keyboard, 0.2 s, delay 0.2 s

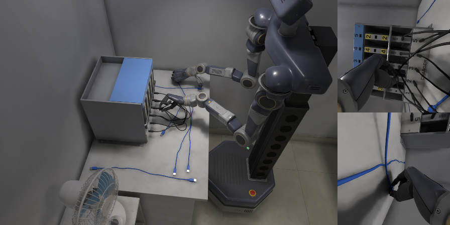R 23 1222 1322, -36 68 64, -88 -2 -47, 1, tips 14 36 124, 16 59 126, 7 44 69, -10 40 61, -21 40 55. L -58 1105 952, -76 54 -37, 63 43 -65, 0, tips 15 -37 124, 16 -58 125, 7 -45 63, -10 -43 56, -22 -42 51. Base. Camera 1234, -1 77 64, 100 2 0

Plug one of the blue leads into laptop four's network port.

R> r14 x1 thumb -1 -7 3 index -1 6 3 middle 0 0 -2 ring 0 1 -2 little 0 1 -1 L> x1
